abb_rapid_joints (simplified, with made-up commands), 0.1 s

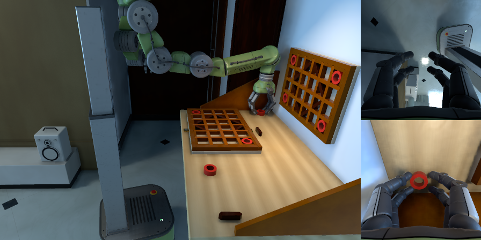R joints 10 20 51 32 134 128 -41, 606 -289 20, 0 0 -100, -97 26 0, 35, tips 18 -25 147, 18 25 146, -18 25 146, -18 -25 146. L joints 67 -45 86 76 71 -160 84, 205 480 57, 1 0 -100, -18 -98 0, 30, tips 18 23 147, 18 -23 147, -18 -23 147, -18 23 147. Torso joints 832. Base. Camera -60 -1153 445, 27 86 -43, 96 -29 1
T_ROB_R: MoveAbsJ [10.0,19.7,50.6,31.9,134.3,128.3,-40.7], v10, fine, tool0;
T_ROB_R: g_MoveTo 34.6;
T_ROB_R: Set_thumb [18.2,-25.5,146.6];
T_ROB_R: Set_index [18.4,25.2,146.1];
T_ROB_R: Set_middle [-18.4,24.8,146.3];
T_ROB_R: Set_ring [-18.4,-24.9,146.2];
T_ROB_L: MoveAbsJ [66.9,-44.7,85.9,76.2,71.3,-160.3,83.6], v10, fine, tool0;
T_ROB_L: g_MoveTo 30.0;
T_ROB_L: Set_thumb [18.4,23.0,146.7];
T_ROB_L: Set_index [18.4,-23.0,146.7];
T_ROB_L: Set_middle [-18.4,-23.0,146.7];
T_ROB_L: Set_ring [-18.4,23.0,146.7];
Set_torso [832.2];
Set_base [0.0,0.0,0.0];

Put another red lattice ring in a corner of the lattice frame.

T_ROB_R: MoveAbsJ [10.3,19.5,50.9,31.9,134.3,128.4,-41.2], v30, fine, tool0;
T_ROB_R: g_MoveTo 34.9;
T_ROB_R: Set_thumb [18.2,-25.2,146.0];
T_ROB_R: Set_index [18.4,25.5,146.2];
T_ROB_R: Set_middle [-18.4,25.1,146.3];
T_ROB_R: Set_ring [-18.4,-25.3,146.2];
T_ROB_L: g_MoveTo 29.8;
T_ROB_L: Set_thumb [18.4,22.7,146.9];
T_ROB_L: Set_index [18.4,-22.6,146.9];
T_ROB_L: Set_middle [-18.4,-22.6,146.9];
T_ROB_L: Set_ring [-18.4,22.6,146.9];
